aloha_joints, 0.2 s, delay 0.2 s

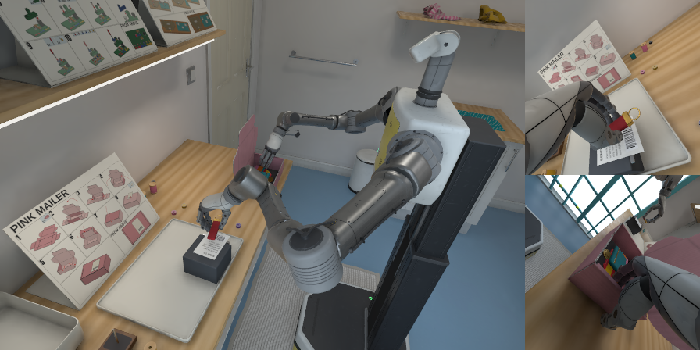R joints 17 53 -22 105 83 -63 -69, 583 -320 39, 31 3 -95, 2 100 4, 56, tips 13 15 134, 25 87 135, 6 87 135, -11 87 131. L joints 46 69 -67 124 30 -68 82, 607 290 139, 2 0 -100, -100 -8 -2, 22, tips 15 -28 134, 25 -66 135, 6 -66 136, -11 -63 131. Torso joints 819. Base. Camera 294 1006 851, 19 -81 -55, -96 -27 7
[0.808, 1.208, -1.171, 2.159, 0.525, -1.184, 1.425, 0.21, 0.015, -0.028, 0.134, 0.025, -0.066, 0.135, 0.006, -0.066, 0.136, -0.011, -0.063, 0.131, 0.303, 0.920, -0.380, 1.827, 1.447, -1.108, -1.209, 0.54, 0.013, 0.015, 0.134, 0.025, 0.087, 0.135, 0.006, 0.087, 0.135, -0.011, 0.087, 0.131, 0.819, 0.000, 0.000, 0.000]

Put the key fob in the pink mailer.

[0.870, 1.011, -1.228, 2.245, 0.464, -1.422, 1.534, 0.06, 0.015, -0.041, 0.131, 0.024, -0.061, 0.133, 0.006, -0.061, 0.134, -0.011, -0.061, 0.131, 0.305, 0.913, -0.399, 1.821, 1.415, -1.106, -1.203, 0.56, 0.012, 0.015, 0.134, 0.027, 0.090, 0.137, 0.006, 0.087, 0.135, -0.011, 0.088, 0.131, 0.818, 0.000, 0.000, 0.000]
